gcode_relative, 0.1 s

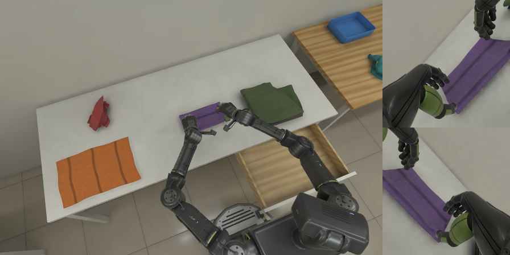R 683 -49 889, 20 1 -98, 94 26 20, 46, tips 15 16 124, 21 77 125, 4 78 125, -13 78 122, -27 80 110. L 687 135 885, 20 0 -98, -95 26 -19, 47, tips 15 -16 124, 21 -78 125, 4 -78 125, -13 -78 121, -27 -80 109. Base. Camera 149 324 2066, 41 -14 -90, -36 -93 -2

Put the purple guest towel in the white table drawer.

T1 G91 G1 X0.7 Y0.7 Z0.0 A0.2 B0.3 C-0.2 S46.5
T2 G91 G1 X1.4 Y-0.4 Z0.1 A0.0 B0.0 C0.0 S47.1
